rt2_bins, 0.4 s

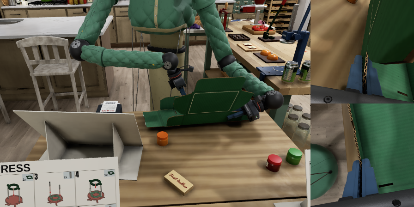R 436 321 880, -15 36 -92, 83 55 8, 3. L 486 561 846, 39 -84 -39, -79 -52 33, 3. Base. Camera 1483 617 1449, -80 -35 -49, -40 92 -2

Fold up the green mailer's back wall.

0 121 131 110 136 115 123 255 122 128 119 155 88 121 255 128 128 128
